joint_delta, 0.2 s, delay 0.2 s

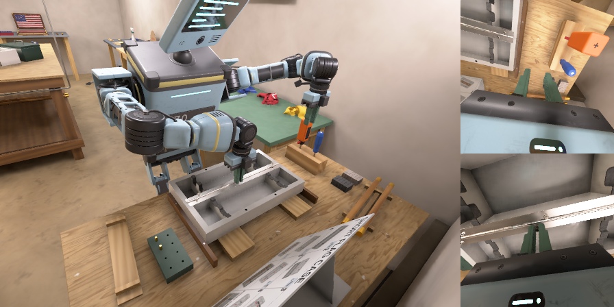R joints 113 6 -100 96 -88 79 -90, 414 45 98, 1 1 -100, 0 100 1, 8. L joints 140 67 -103 106 105 -100 40, 437 377 273, 0 -1 -100, -1 100 -1, 28. Torso joints 458. Base. Camera 918 -407 643, -66 53 -54, 59 80 6

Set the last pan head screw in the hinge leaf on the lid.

R499500499499499499500515 B500500500
